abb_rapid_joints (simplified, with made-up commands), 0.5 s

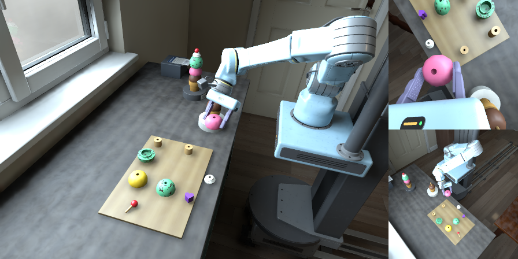R joints -86 54 -79 127 79 85 39, 434 316 913, 24 55 -80, 93 -36 3, 55. Torso joints 460. Camera 302 1021 1398, 19 -78 -60, -96 -28 6
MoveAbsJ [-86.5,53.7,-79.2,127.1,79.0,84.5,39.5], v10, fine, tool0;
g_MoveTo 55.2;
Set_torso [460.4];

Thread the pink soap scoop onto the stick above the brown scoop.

MoveAbsJ [-75.8,39.5,-80.5,136.2,67.2,86.3,23.9], v300, fine, tool0;
g_MoveTo 52.5;
Set_torso [459.3];
